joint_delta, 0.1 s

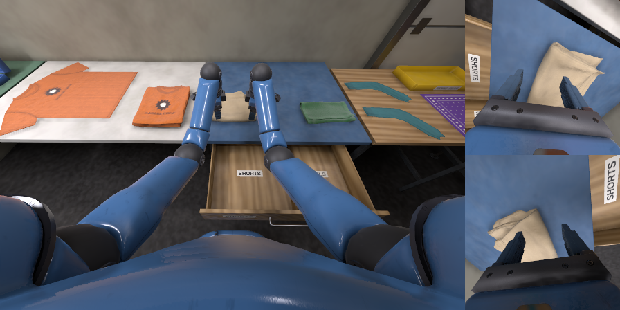R joints -11 49 73 -2 -108 -69, 710 -102 912, 24 1 -97, -95 18 -24, 75. L joints -13 51 70 -3 -107 -69, 717 78 912, 25 -1 -97, 96 16 24, 75. Torso joints 536. Base. Head 0 57. Camera 100 0 1448, 54 0 -84, 0 -100 0

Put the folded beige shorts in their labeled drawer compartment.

R500504498500498500500 L500504498500498500500 T493 B500500500 E500500
